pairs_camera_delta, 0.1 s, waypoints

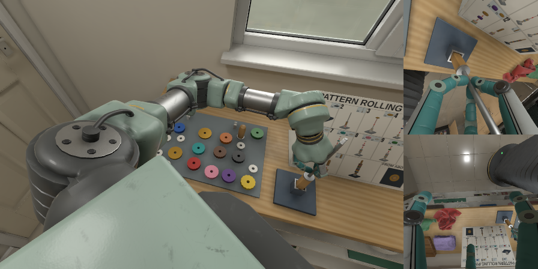R 535 243 101, 0 61 80, -67 -59 45, 142, tips 0 -82 147, 71 41 147, -71 41 147. L 335 104 578, 43 67 61, 71 -66 22, 6, tips 0 9 146, 11 -7 145, -10 -5 146. Base. Head 48 52. Camera 694, 0 -61 -79

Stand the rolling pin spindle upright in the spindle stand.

R: position x=+0 y=-1 z=+0 rotation rx=+0.0 ry=+0.1 rz=+0.0 | L: position x=+0 y=+4 z=+5 grip=-6 thumb thumb_x=-2 thumb_y=-13 thumb_z=-8 index index_x=-6 index_y=+4 index_z=-3 middle middle_x=+17 middle_y=+13 middle_z=-13 | base forward=+0 left=+0 turn_left=+0.0
